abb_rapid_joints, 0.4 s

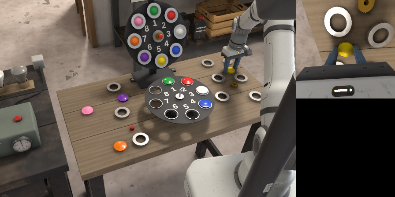R joints 14 47 85 0 47 -27, 659 -149 17, 0 0 -100, -23 97 0, 43. Torso joints 451. Camera -356 446 847, 72 -15 -68, -18 -98 2
MoveAbsJ [14.0,47.4,85.4,0.1,47.2,-27.4], vmax, fine, tool0;
g_MoveTo 43.3;
Set_torso [450.6];

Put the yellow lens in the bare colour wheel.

MoveAbsJ [13.8,45.2,86.2,0.1,48.5,-27.2], vmax, fine, tool0;
g_MoveTo 39.1;
